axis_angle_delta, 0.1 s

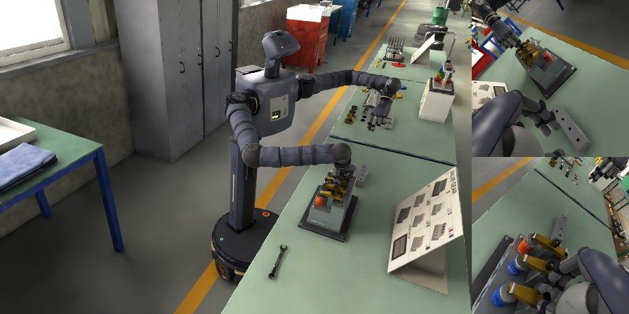R 556 -94 1031, 0 0 -100, -29 96 0, 5, tips 16 35 124, 24 56 125, 6 54 124, -10 41 58, -22 41 52. L 419 370 1088, 0 0 -100, -21 98 0, 23, tips 15 -27 124, 24 -66 125, 6 -66 125, -9 -40 66, -21 -39 59. Base. Camera 1140 -1125 1823, -65 55 -53, 63 77 3

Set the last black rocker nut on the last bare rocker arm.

right position: 0.0 0.0 -0.2; rotation: -0.88 0.47 -0.06 0.1; gripper: 0.0; thumb: 0.0 0.7 -0.1; index: -0.1 -0.4 -0.1; middle: 0.0 -0.2 -0.1; ring: 0.0 0.0 0.0; little: 0.1 -0.1 0.1
left position: 0.1 0.1 -0.1; gripper: 2.3; thumb: 0.0 0.0 0.0; index: 0.0 -0.1 0.0; middle: 0.0 -0.1 0.0; ring: 0.0 0.0 0.0; little: 0.0 0.0 0.0
base: 0.0 0.0 0.0
